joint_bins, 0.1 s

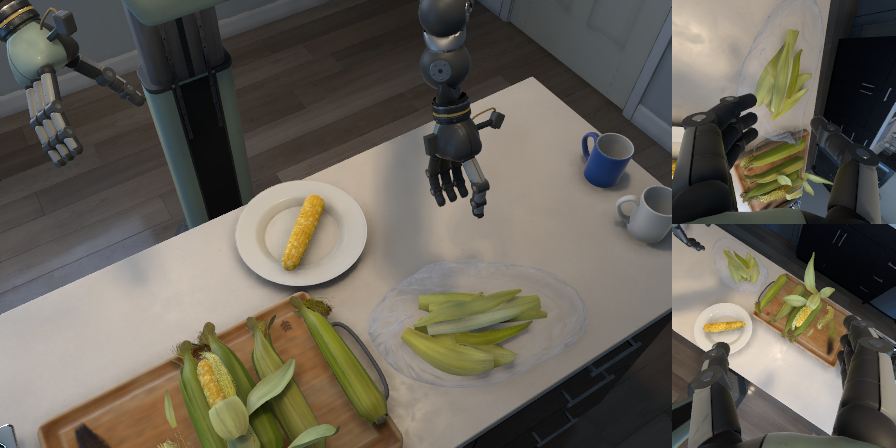R joints 3 112 28 133 -56 13 -156, 502 -281 461, 63 28 -72, 57 -80 20, 126, tips 0 -75 145, 23 74 147, 0 74 147, -23 74 147. L joints 103 33 -108 80 -60 -7 -48, 739 202 233, 48 -5 -88, 87 -9 48, 62, tips 0 41 145, 23 -39 147, 0 -39 146, -23 -39 147. Torso joints 887. Camera 1214 -322 1063, -52 30 -80, 51 86 -1

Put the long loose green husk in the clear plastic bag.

128 128 128 128 128 128 128 255 128 128 128 128 128 128 128 128 128 128 128 128 131 129 129 134 123 125 135 125 128 128 128 128 128 128 128 128 128 128 128 128 128
